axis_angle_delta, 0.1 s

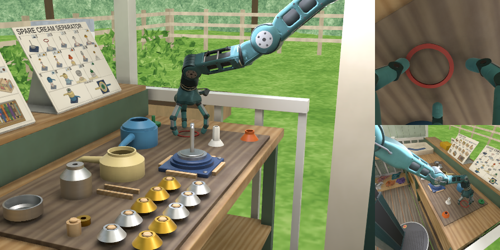R 590 168 39, 0 0 -100, -86 52 -1, 96, tips 0 -56 153, 49 28 153, -48 28 153. Base. Camera -604 1316 491, 70 -67 -26, -69 -72 0

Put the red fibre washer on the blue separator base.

position: 0.5 -0.4 0.1; rotation: 0.01 -0.01 1.00 4.1; gripper: 9.7; thumb: 0.0 -0.1 0.0; index: 0.0 0.0 0.0; middle: -0.1 0.0 0.0
base: 0.0 0.0 0.0
